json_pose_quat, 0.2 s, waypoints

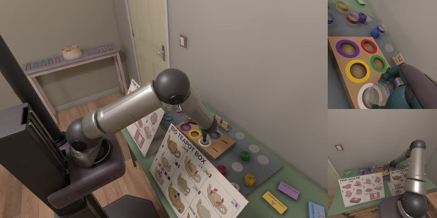R 604 -29 75, 0 0 -100, 76 64 0, 42, tips 15 18 124, 24 75 125, 6 75 125, -10 42 56, -22 42 51. Base. Camera 113 -509 816, 36 70 -62, 86 -50 -7
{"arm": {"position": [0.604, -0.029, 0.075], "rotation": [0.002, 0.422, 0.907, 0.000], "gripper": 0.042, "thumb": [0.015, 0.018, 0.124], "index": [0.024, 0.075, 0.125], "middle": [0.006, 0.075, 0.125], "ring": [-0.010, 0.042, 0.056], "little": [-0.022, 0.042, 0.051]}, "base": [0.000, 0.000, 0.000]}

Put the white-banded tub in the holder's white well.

{"arm": {"position": [0.605, -0.029, 0.067], "rotation": [0.006, 0.421, 0.907, 0.001], "gripper": 0.027, "thumb": [0.016, 0.031, 0.123], "index": [0.023, 0.068, 0.124], "middle": [0.006, 0.069, 0.124], "ring": [-0.011, 0.042, 0.056], "little": [-0.021, 0.041, 0.051]}}
